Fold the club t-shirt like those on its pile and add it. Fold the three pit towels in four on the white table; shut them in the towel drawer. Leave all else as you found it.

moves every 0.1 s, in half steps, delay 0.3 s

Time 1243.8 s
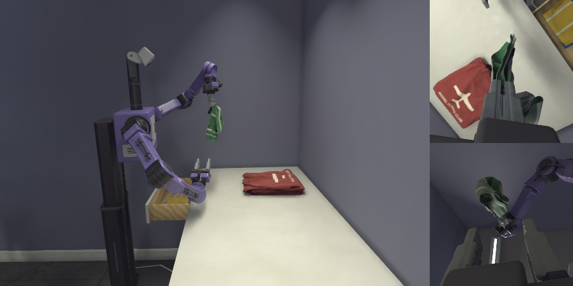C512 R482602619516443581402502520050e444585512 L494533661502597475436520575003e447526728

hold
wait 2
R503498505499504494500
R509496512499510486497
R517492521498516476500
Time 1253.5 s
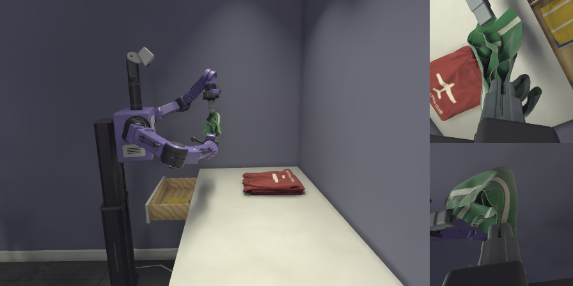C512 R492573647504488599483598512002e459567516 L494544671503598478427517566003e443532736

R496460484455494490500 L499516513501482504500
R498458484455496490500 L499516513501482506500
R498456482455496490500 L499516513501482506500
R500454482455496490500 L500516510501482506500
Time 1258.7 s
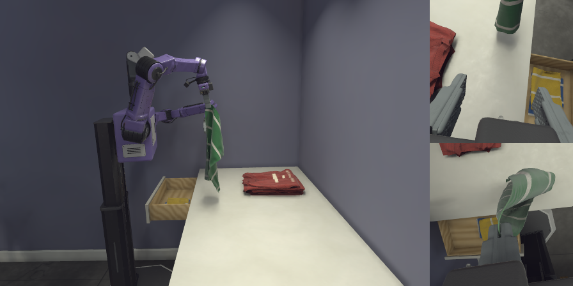C512 R491532627517598513501513401002e433484551 L492579704502571429400502500079e410555757

hold
hold
hold
hold
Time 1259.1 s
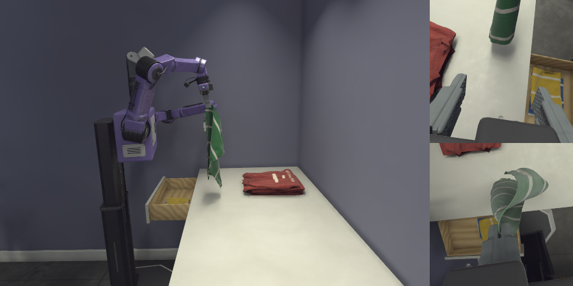C512 R491532627517598513501513401002e433484551 L492579704502571429400502500079e410555757

hold
hold
hold
hold
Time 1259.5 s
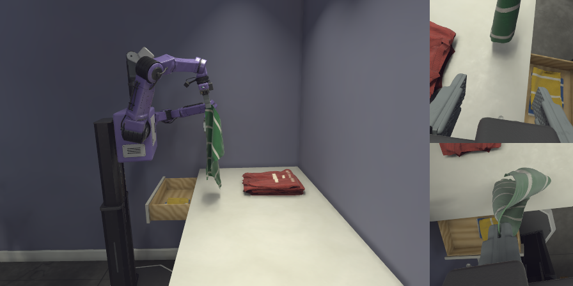C512 R491532627517598513501513401002e433484551 L492579704502571429400502500079e410555758

hold
hold
hold
hold
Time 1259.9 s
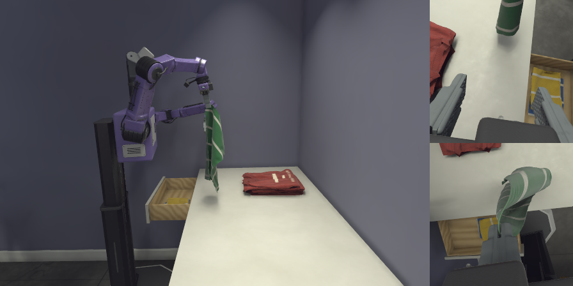C512 R491532627517598513501513401002e433484551 L492579704502571429400502500079e410555757

hold
hold
hold
hold
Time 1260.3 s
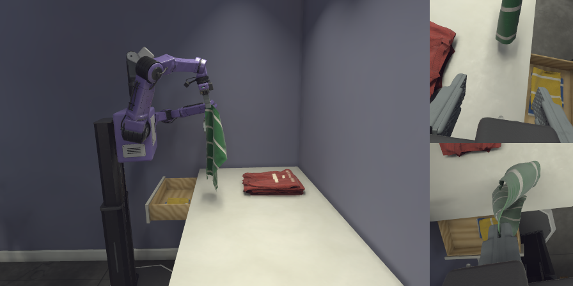C512 R491532627517598513501513401002e433484551 L492579704502571429400502500079e410555757

hold
hold
hold
hold
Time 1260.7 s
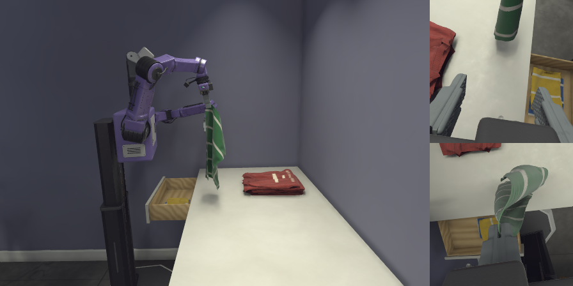C512 R491532627517598513501513401002e433484551 L492579704502571429400502500079e410555757

hold
hold
hold
hold
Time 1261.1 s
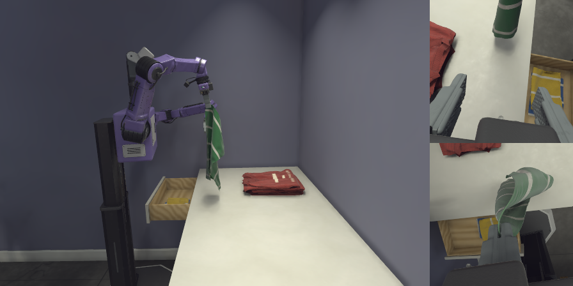C512 R491532627517598513501513401002e433484551 L492579704502571429400502500079e410555757

hold
hold
hold
hold
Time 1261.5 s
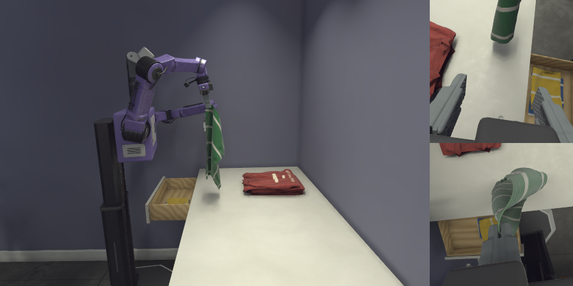C512 R491532627517598513501513401002e433484551 L492579704502571429400502500079e410555757

hold
hold
hold
hold
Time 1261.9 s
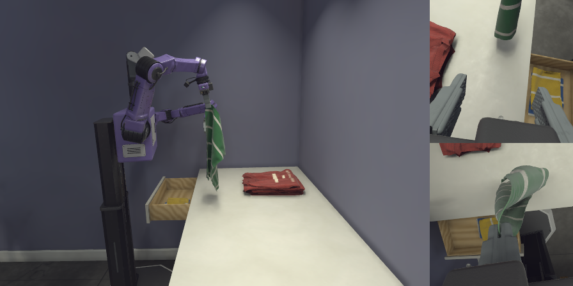C512 R491532627517598513501513401002e433484551 L492579704502571429400502500079e410555757

hold
hold
hold
hold
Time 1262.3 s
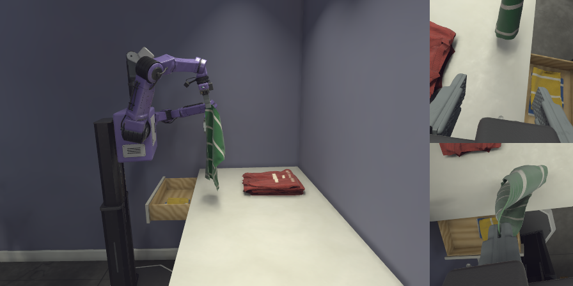C512 R491532627517598513501513401002e433484551 L492579704502571429400502500079e410555757

hold
hold
hold
hold
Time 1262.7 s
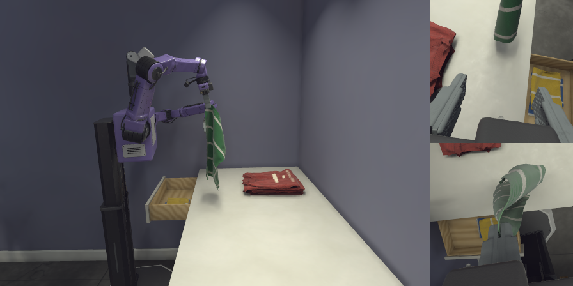C512 R491532627517598513501513401002e433484551 L492579704502571429400502500079e410555757

hold
hold
hold
hold
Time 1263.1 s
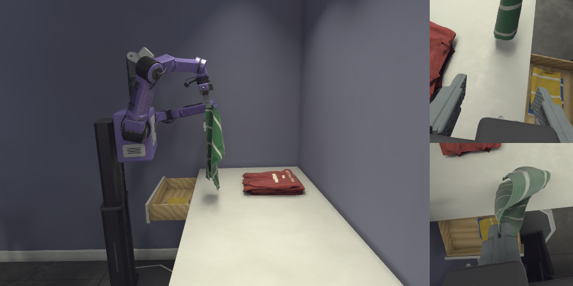C512 R491532627517598513501513401002e433484551 L492579704502571429400502500079e410555757

hold
hold
hold
hold
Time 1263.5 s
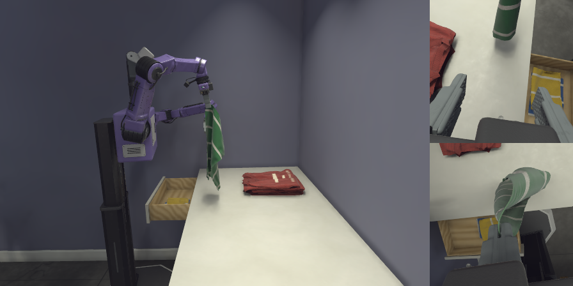C512 R491532627517598513501513401002e433484551 L492579704502571429400502500079e410555757

hold
hold
hold
hold
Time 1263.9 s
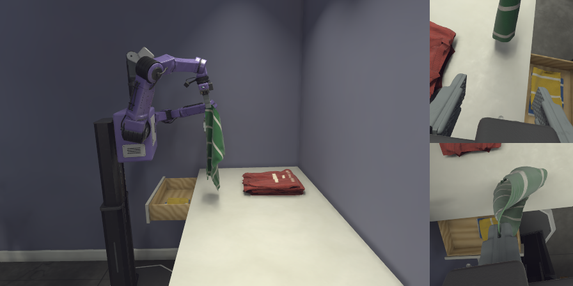C512 R491532627517598513501513401002e433484551 L492579704502571429400502500079e410555757

hold
hold
hold
hold
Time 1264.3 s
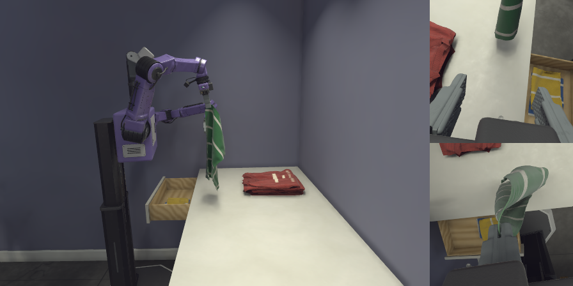C512 R491532627517598513501513401002e433484551 L492579704502571429400502500079e410555757

hold
hold
hold
hold
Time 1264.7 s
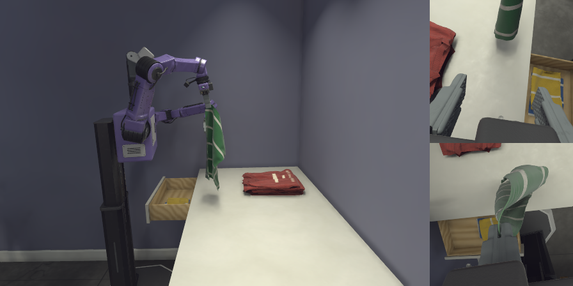C512 R491532627517598513501513401002e433484551 L492579704502571429400502500079e410555757

hold
hold
hold
hold
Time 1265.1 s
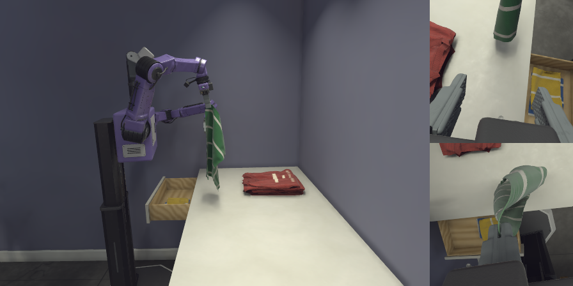C512 R491532627517598513501513401002e433484551 L492579704502571429400502500079e410555757

hold
hold
hold
hold
